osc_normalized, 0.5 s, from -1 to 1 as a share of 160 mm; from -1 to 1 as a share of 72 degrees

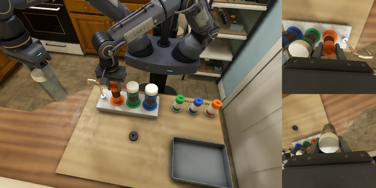R 557 -371 317, 0 0 -100, -22 -98 0, 56. L 447 -192 159, 0 0 -100, 1 -100 0, 38. Base. Camera 814 -12 660, -58 -9 -81, -17 98 1

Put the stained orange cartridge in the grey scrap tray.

[0.003, 0.000, -0.002, 0.000, 0.000, 0.000, 0.16, 0.513, 0.483, 0.026, 0.000, 0.000, 0.000, 0.48, 0.000, 0.000, 0.000]
